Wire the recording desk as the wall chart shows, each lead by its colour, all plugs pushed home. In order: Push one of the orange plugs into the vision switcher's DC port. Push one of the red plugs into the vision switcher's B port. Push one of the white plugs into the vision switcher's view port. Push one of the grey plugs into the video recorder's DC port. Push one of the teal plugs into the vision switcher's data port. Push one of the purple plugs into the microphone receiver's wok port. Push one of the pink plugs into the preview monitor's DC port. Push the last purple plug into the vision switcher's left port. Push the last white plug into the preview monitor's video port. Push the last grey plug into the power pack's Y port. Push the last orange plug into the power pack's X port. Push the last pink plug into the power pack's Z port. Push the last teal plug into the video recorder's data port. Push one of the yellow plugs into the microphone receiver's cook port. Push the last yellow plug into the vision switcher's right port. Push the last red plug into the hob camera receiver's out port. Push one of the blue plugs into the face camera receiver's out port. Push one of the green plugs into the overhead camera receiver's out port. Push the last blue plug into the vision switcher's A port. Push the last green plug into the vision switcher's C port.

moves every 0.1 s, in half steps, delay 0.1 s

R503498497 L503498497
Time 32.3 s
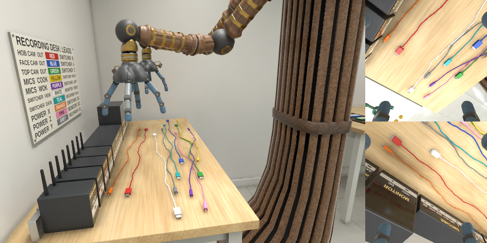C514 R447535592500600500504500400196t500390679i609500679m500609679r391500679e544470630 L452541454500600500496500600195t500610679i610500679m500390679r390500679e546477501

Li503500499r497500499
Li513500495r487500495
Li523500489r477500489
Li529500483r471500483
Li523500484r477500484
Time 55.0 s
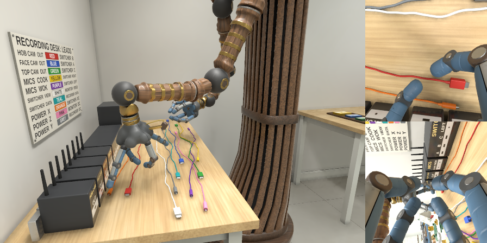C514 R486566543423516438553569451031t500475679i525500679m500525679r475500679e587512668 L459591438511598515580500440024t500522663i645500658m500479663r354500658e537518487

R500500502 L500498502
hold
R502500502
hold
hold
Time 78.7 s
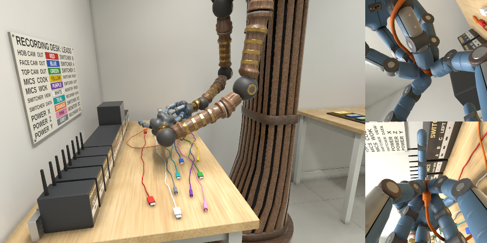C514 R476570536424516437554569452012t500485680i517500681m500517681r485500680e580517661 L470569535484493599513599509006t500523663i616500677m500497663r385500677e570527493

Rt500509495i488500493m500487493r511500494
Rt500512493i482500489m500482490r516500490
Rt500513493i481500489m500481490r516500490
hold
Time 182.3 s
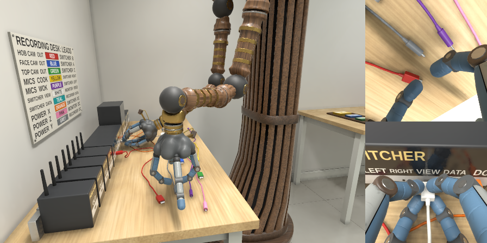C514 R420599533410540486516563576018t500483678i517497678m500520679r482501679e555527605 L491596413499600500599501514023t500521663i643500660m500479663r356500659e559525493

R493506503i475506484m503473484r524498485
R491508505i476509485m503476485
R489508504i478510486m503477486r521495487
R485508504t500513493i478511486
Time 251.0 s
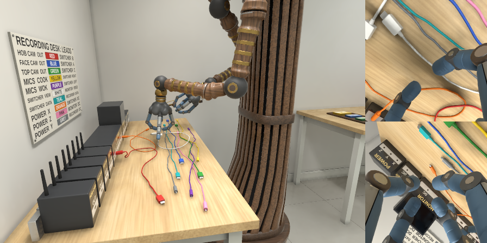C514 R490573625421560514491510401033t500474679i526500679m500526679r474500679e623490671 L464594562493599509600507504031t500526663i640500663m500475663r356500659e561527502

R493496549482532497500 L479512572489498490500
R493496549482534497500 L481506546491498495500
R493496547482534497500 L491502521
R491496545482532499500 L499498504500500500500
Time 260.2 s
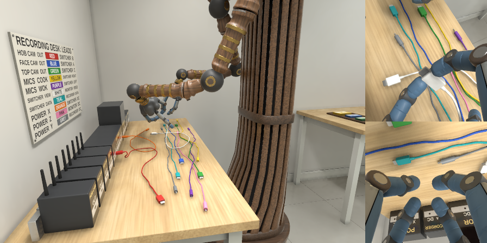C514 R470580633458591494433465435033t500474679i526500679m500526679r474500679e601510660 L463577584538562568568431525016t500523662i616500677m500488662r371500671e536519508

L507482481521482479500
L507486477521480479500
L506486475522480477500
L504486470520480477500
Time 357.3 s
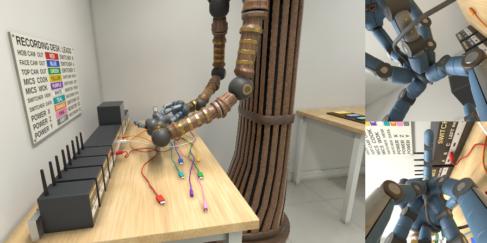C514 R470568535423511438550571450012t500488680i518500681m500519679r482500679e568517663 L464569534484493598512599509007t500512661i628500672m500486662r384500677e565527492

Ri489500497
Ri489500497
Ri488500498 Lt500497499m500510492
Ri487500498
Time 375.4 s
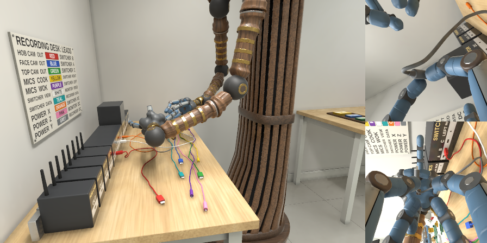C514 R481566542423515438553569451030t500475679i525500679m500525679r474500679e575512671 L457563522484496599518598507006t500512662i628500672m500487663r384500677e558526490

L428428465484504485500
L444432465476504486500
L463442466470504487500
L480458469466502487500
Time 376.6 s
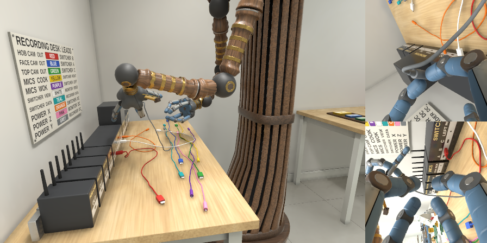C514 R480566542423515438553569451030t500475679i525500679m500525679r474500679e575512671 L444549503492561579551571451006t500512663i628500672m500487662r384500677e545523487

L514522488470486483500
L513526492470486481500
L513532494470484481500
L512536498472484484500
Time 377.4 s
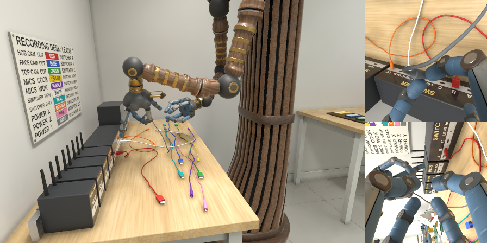C514 R480566542423515438553569451030t500475679i525500679m500525679r474500679e575512671 L449566500497590544578530445006t500512663i628500672m500487662r384500677e551525491

L512560516471480490500
L515566520469480489500
L517572523469480491500
L518576527468482495500t500494495m499509494
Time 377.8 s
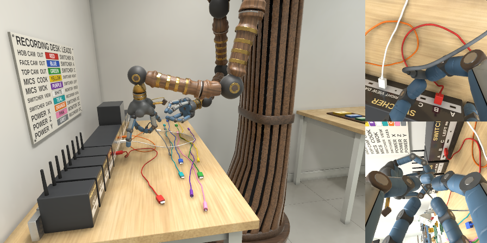C514 R480566542423515438553569451030t500475679i525500679m500525679r474500679e575512671 L452582504500598520589509455006t500512663i628500672m499487662r384500677e556526495

L520576527468484499500m501510493
L519568523474488500500
L514556516484492502500
L507542507491496503500
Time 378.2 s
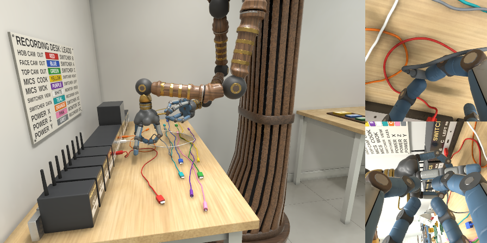C514 R481566542423515438553569451030t500475679i525500679m500525679r474500679e575512671 L456597508501600501593500463006t500512662i628500672m500486663r384500677e559526497

L506534501
L504530501
L502530498
L502528498
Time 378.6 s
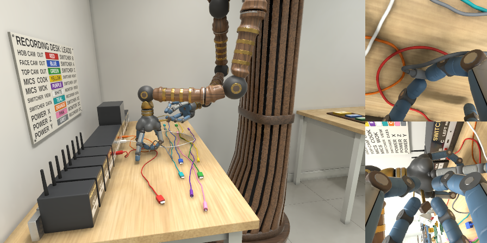C514 R480566542423515438553569451030t500475679i525500679m500525679r474500679e575512671 L456604508500600499593500463006t500512662i628500672m500486663r384500677e559527497

L502528498t500494496m500510493
L502516500t500498497i505500496m500505495r492500496
Lt500506499i512500491m500496498r487499493
Lt500511500i513500490m500490500r477499486
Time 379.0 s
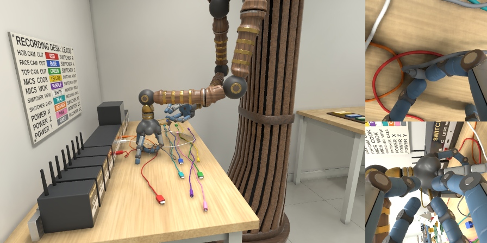C514 R481566543423515438553569451030t500475679i525500679m500525679r474500679e575512671 L456608508499600498593500463007t500513662i629500671m500487662r380501675e559526497

Lt500511501m500489502r485500491
Lr483500487
Lt500502501i505500495
Li505500496r493500494
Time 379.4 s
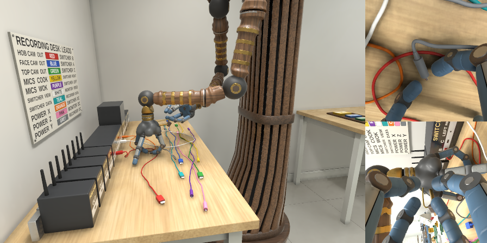C514 R480566542423515438553569451030t500475679i525500679m500525679r474500679e575512671 L456609508500600499593500463028t500524662i639500664m500476663r358500661e559526497

Lr498500498
hold
Li505500496
hold
hold
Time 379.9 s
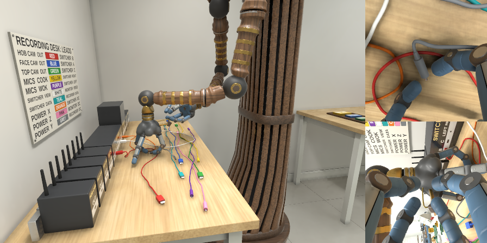C514 R480566542423515438553569451030t500475679i525500679m500525679r474500679e575512671 L456609508500600499593500463028t500524663i643500660m500476663r354500657e559526497

Li503500497
hold
L502490498
L502478498
L502466500
L502458500
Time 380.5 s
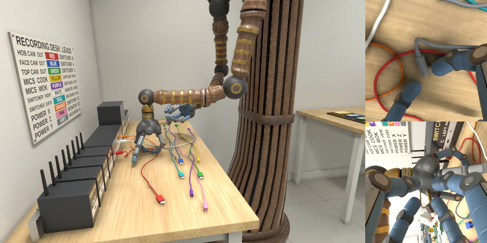C514 R480566542423515438553569451030t500475679i525500679m500525679r474500679e575512671 L456607508500600499593500463028t500524663i643500660m500476663r354500657e560527497

L502450498
L500450498
L500468500
L502488500
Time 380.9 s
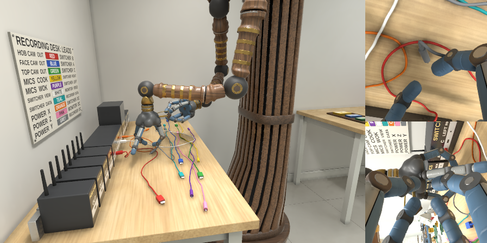C514 R480566542423515438553569451030t500475679i525500679m500525679r474500679e575512671 L456596508499600499593500463029t500524663i643500660m500476663r354500657e560527497

hold
L502500498
Rt500497500i503500500m500503500r498500500 L503500494502500500500t500502500m500498500
Rt500495500i505500500m500505500r496500500 L512498473505498507500
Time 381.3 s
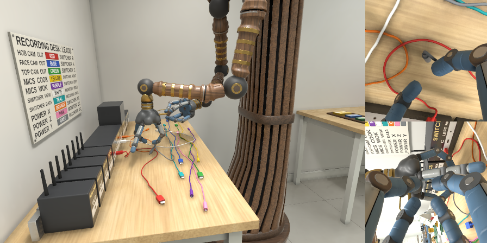C514 R480566542423515438553569451030t500475679i525500679m500525679r474500679e575512671 L456595508500600499593500463028t500524663i643500660m500476663r354500657e560527497

L524494449508498515500
L535488426507498523500
L542482409504498527500
L543478403502498525500
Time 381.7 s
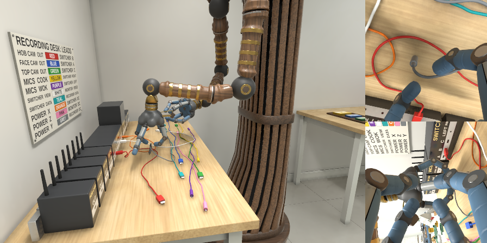C514 R480566542423515438553569451040t500470679i530500679m500530679r471500679e575512671 L461593496487599504592513464032t500526663i643500660m500474663r354500657e577528495

L540474405498498524500
L540468409494498523500
L540464411491498521500
L542460411489498519500e563492497
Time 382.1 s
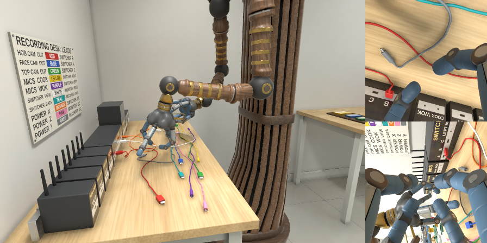C514 R480566542423515438553569451040t500470679i530500679m500530679r470500679e575512671 L469587476470595502589529465032t500526663i643500660m500474663r354500657e593527496

L541460417487500516500
L534466436490500513500
L525476457493498509500
L511486477495500505500
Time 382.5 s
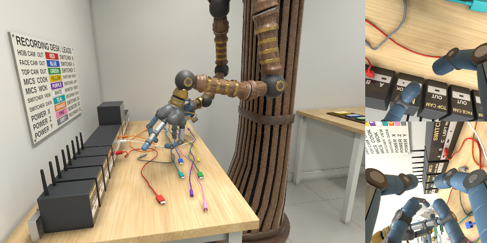C514 R481566542423515438553569451040t500470679i530500679m500530679r470500679e575512671 L476580461461592496586535463032t500526663i643500660m500474663r354500657e602526495

L505496495498500502500
hold
hold
R484494512496508497500t500503500i498500500m500497500r503500500 L500512516499506494500t500497500i503500497m500503500
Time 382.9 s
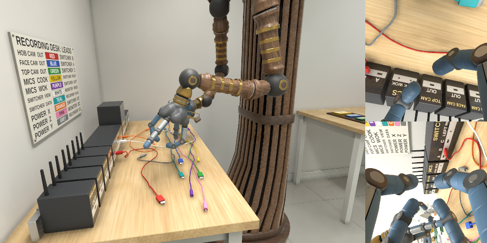C514 R480566542423515438553569451040t500470679i530500679m500530679r470500679e575512671 L477578458459591494585536462032t500526663i643500660m500474663r354500657e604525496

R464490527491516493500t500502499i497500499m500497499r503500499 L497526532498514486500t500498499i502500498m500502499r500500501
R447488541487524490500t500505498i492500497m500492497r508500497e516504486 L496528542495516477500t500496498i500500499m500506497r504500504
R440490550485530490500t500499500i501500500m501500500r500501500 L495526546494514471500t500499500i503500497m500501500r500500501
R439490556486532488500t500503500i497500499m500496499r504500499 L489520549495512465500t500498499i503500497m500503499r502500501
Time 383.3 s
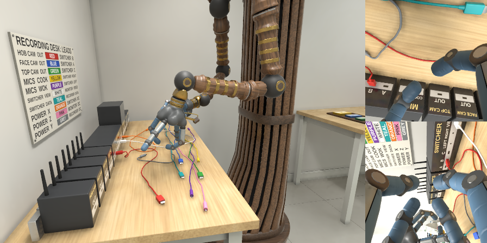C514 R473565548417516446550564441034t500473678i527500678m500526678r474500678e578512669 L477583463467594496585527455027t500523662i642500661m500477662r355500658e599526495

R441490560486532488500t500506498i493500497m500492497r508500497 L478516551497510463500t500499501i506500495m500500502r498500498
R444492560486532488500t500500501i501500501m500501501r499500501 L457516558499510467500t500499499i505500496m500502499r499500499
R448496561486532488500t500499500i501500500m500500501r500500501 L436522563500510474500t500500501m500500501r496500496
R454498564484532487500t500497502i504500503m500506503r494500503 L422524563503510482500i502500498r495500496
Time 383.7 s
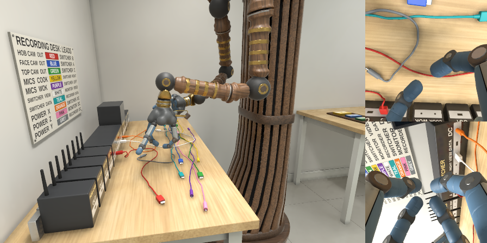C514 R459563561408519465540552424024t500477677i522500676m500521676r479500676e583514664 L472588475491599495585505447023t500522662i644500660m500479662r358500661e581528494

R458500565484532487500m500503501 L414524560503510490500
R464502565484530487500t500499501e507508481 L413524554505510495500i501500499
R468504564484530485500e503508482 L416524548506510499500r499500499
R472506567484530485500 L434518537506508503500
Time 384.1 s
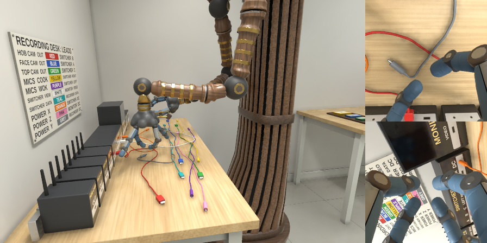C514 R448564578404526486523536410032t500474679i526500679m500526679r474500679e586516658 L451594489501600498580498440024t500522663i646500658m500478663r354500657e552525496

R476508565484530485500 L454510525504506503500
R481510562484530485500 L476502513503504505500
R483512560484530485500 L487498506r496491496
R487514559482530483500 Lr495489496
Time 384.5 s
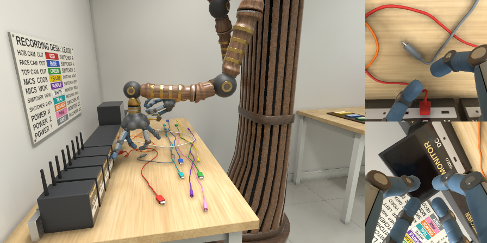C514 R443566593407536503505522403033t500474679i526500679m500526679r474500679e588518654 L444597494500600499580499440024t500522663i646500658m500478663r358509661e548524497

R489516557482528483500 Lr493488494
R494516556482528483500 Lr494487496
R498516554480528483500 Lr493486494
R503516549478526483500e494504489 Lr492485493
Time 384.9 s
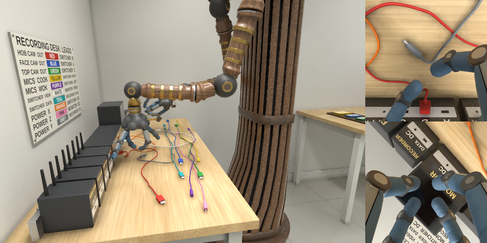C514 R441570605413547515489510401033t500474679i526500679m500526679r474500679e588519651 L444597494500600499581500441024t500522663i646500658m500478663r358508661e548524497

R503516545478526483500 Lr491485492
R506516539478524483500 Lr491485491
R509516538478524483500 Lr491487491
R511516534478524483500 Lr490486490
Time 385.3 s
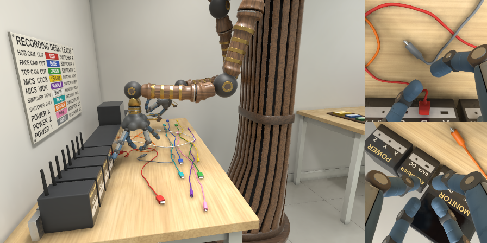C514 R442575615423560522470496405033t500474679i526500679m500526679r474500679e587520648 L444597494500600500582500442024t500522663i646500658m500478663r358506661e548524497

R514514528476522482500
R515512522474520482500 Lr489485489
R515510518474520482500 Lr489485488
R516508515474518482500 Lr490484489
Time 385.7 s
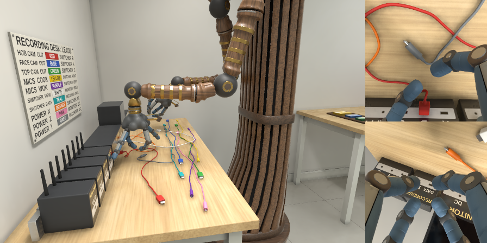C514 R445578621436574521454484413033t500474679i526500679m500526679r474500679e587521645 L444597494500600500582500443024t500522663i646500658m500478663r357505660e548524497

R517506509472516484500 Lr489484488
R515502506470516483500 Lr489484488
R516498500470516483500 Lr488484488
R517492496470514485500 Lr488484488
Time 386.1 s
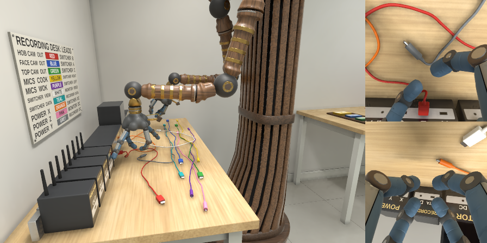C514 R449580623448584512440474424033t500474679i526500679m500526679r474500679e586522642 L444597494500600500582500443024t500522663i646500658m500478663r356502659e548524497

R515488494470512487500 Lr488484488
R511488496475508490500 Lr489484488
R507490493481504493500 Lr488484487
hold
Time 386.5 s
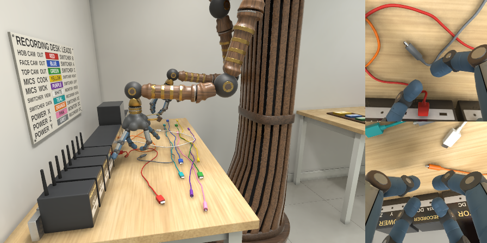C514 R453578622456590497431465437033t500474679i526500679m500526679r474500679e586522640 L444597494500600500583500444024t500522663i646500658m500478663r356501659e548524497

Lr488485486
R502500500500500498500 Lr488485486
hold
Lr490484488
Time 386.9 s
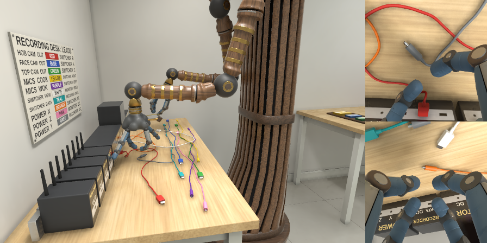C514 R453578621458591494430463439033t500474679i526500679m500526679r474500679e585523639 L444597494500600500583500444024t500522663i646500658m500478663r356500659e548524497

L490496502
L494504513500524500500
L500516526500530500500
L508528542502534502500r490485488
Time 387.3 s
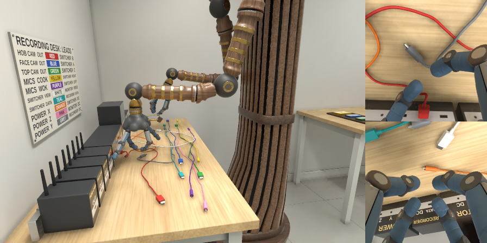C514 R453578621458591494430464439033t500474679i526500679m500526679r474500679e585523639 L445599495500600499583499444024t500522663i646500658m500478663r352500656e549524497

L511536550502538502500r492485489
L505536533
L498530514502522498500r494496492
L495526503r498493496
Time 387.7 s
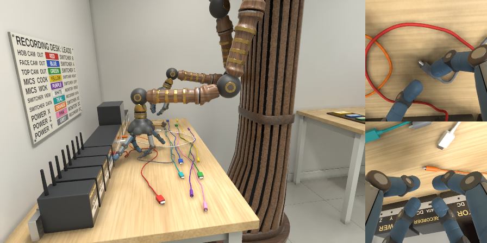C514 R453578621458591494430463439033t500474679i526500679m500526679r474500679e585523639 L448606502498600498577500436024t500522663i646500658m500478663r347494650e552525498

L494524501t500497500m500503500r503501503
Lt500495500m500505500r506504506
L495504503t500495500r505504506
R502498500 Lt500495500m500505500r503501503
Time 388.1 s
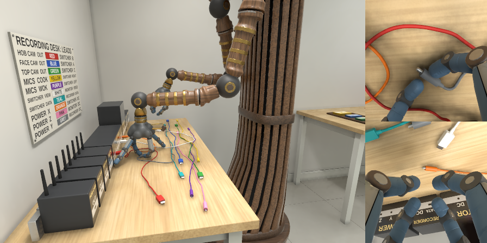C514 R453578621458591494430464439033t500474679i526500679m500526679r474500679e585523639 L447610502498600499575501434015t500517663i646500658m500482663r353502657e551525498

Lt500495500m500505500
Lt500495500m500505500
Lt500499499m500502499
Lt500497497i497500503m500506496r505496504
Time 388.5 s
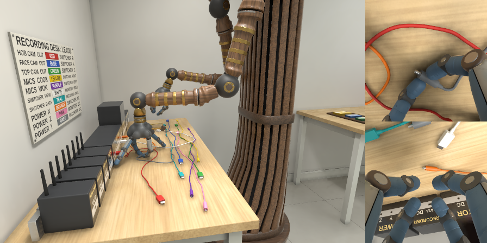C514 R453578621458591494430464439033t500474679i526500679m500526679r474500679e585522639 L447610502499600500574501433009t500514664i646500658m500485664r353504656e551525498

Lt500495496i493500506m500508494r507496506
Li493500506r507496506
Li492500506r508498506
Li492500506r508499506
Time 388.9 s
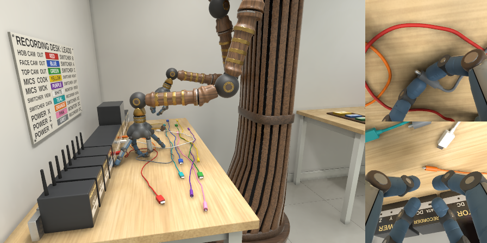C514 R453578621458591494430464439033t500474679i526500679m500526679r474500679e585523639 L447610502499600500573501431008t500513663i641500662m500486663r360501662e550525498

Li492500506r508499506
Li492500506r508500505
L504500499i492500506r508500505
L504496499i492500506r508500505
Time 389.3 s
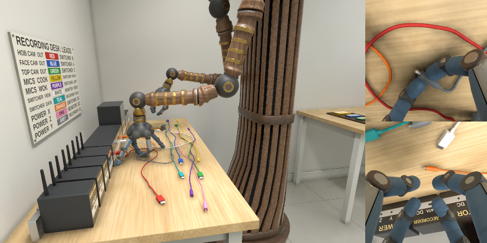C514 R453578621458591494430464439033t500474679i526500679m500526679r474500679e585522639 L447609502500600501572501430008t500513663i636500666m500486663r367500667e550525498

L504490499i492500505r508500505
L502484498i493500505r508500505
L502480498i495500503r508500505
L502474498i495500503r509500504
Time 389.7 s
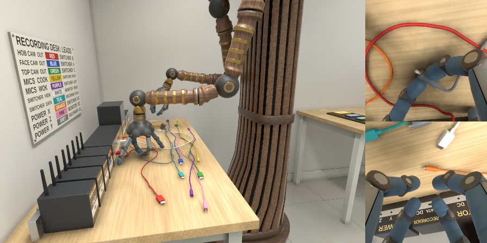C514 R453578621458591494430464439033t500474679i526500679m500526679r474500679e585523639 L447606502500600500572501430008t500513663i629500671m500486663r376500673e551525498

L502468498i499500501r509500504
L500464500i498500501
L502468500
L502480498i499500500
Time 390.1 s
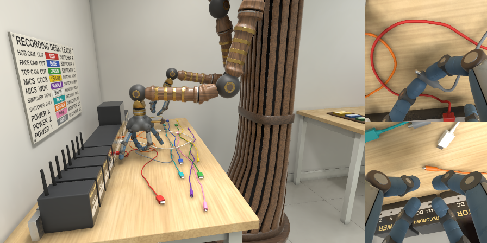C514 R453578621458591494430464439033t500474679i526500679m500526679r474500679e585522639 L447600502499600500572501430008t500513663i625500673m500486663r384500676e552525498

L502492498i498500501
hold
Li496500502
L502498500t500495497i498500501m500508495r499500500
L506490511506494499500t500493495m500511493
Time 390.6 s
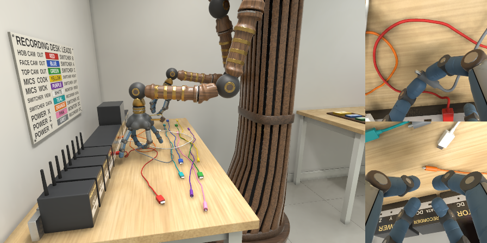C514 R453578621458591494430464439033t500474679i526500679m500526679r474500679e585522639 L447599502500600500572501430008t500513663i622500675m500486663r384500677e552525498

L513482522512486500500i498500501
L518472531516478498500r501500500
L523464538521474495500
L523460538525472494500i498500500
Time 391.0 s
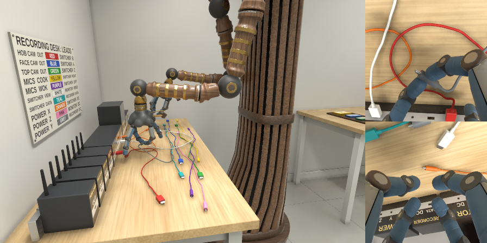C514 R453578621458591494430464439033t500474679i526500679m500526679r474500679e585522639 L450594508500600510580506440007t500513663i620500676m500486663r384500677e554525498

L525460538525472494500
L525460536526474492500i498500501
L525460534526474490500i497500501
L526462530524474485500
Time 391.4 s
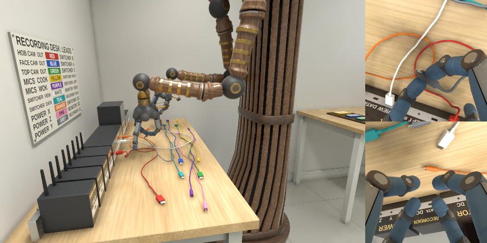C514 R453578621458591494430464439033t500474679i526500679m500526679r474500679e585522639 L455585517501596528591511460007t500513663i618500676m500486663r384500677e558526497

L524464528524474485500
L523466524525476483500
L521470521523476481500
L520476517523478481500
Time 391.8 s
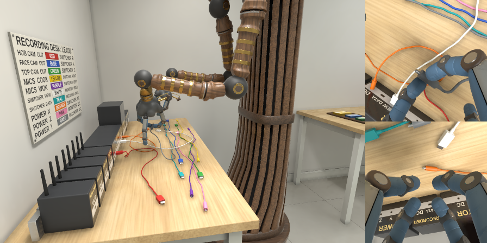C514 R453578621458591494430464439033t500474679i526500679m500526679r474500679e585522639 L460577524505590544598505480007t500513663i615500677m500486663r384500676e560527496

L518480513523478481500
L515484510521478479500
L513488510522478477500
L509494507522480477500
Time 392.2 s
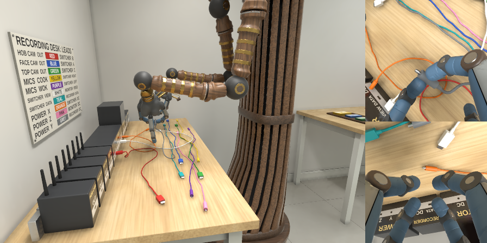C514 R453578621458591494430464439033t500474679i526500679m500526679r474500679e585522639 L463573528508580559600492497007t500513663i615500677m500487663r384500676e561527495

L507498505520480477500
L503500505520480477500
L503502505520480477500
L501504506520480475500
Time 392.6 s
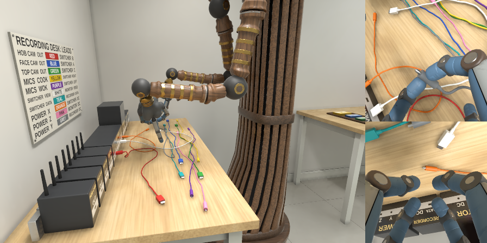C514 R453578621458591494430464439033t500474679i526500679m500526679r474500679e585522639 L464572530512569572596473510007t500513663i615500677m500486663r384500676e559526495

L499506506520480475500
L499508506520482477500
L501508506520482477500
L499508506518482474500
